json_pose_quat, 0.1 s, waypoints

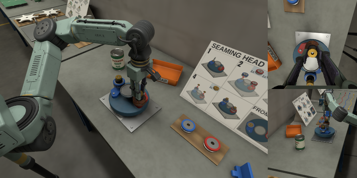R 608 -109 150, 0 0 -100, -100 0 0, 28. Base. Camera 300 -393 596, 49 50 -72, 70 -71 -2
{"arm": {"position": [0.608, -0.109, 0.150], "rotation": [0.001, -0.707, 0.707, 0.000], "gripper": 0.028}, "base": [0.000, 0.000, 0.000]}

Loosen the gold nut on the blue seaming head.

{"arm": {"rotation": [0.001, -0.705, 0.709, 0.000], "gripper": 0.040}, "base": [0.000, 0.001, 0.000]}
